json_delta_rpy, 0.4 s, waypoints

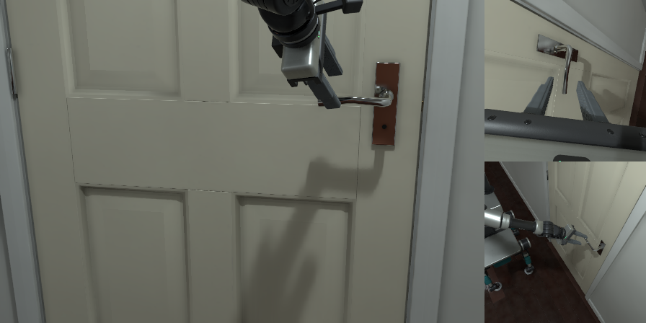R 588 507 1053, 27 74 -62, 0 -64 -77, 50. Camera 633 -491 1244, -18 93 -31, 98 19 -1

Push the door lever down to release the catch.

{"arm": {"position": {"x": 9.2, "y": 26.9, "z": -22.5}}}
